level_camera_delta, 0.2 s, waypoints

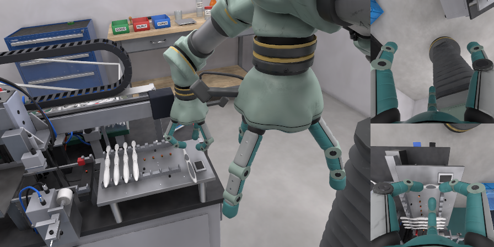R -17 414 547, 0 100 0, -29 0 -96, 34, tips 0 -28 133, 20 12 133, -20 12 133. L 92 248 259, 0 100 0, -22 0 98, 142, tips 0 82 147, 71 -41 147, -71 -41 147. Camera 1369, -5 53 85, 100 9 0

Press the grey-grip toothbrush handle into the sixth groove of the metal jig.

R487511506500501501498t500499502i499499500m501499500 L500500501500500500500
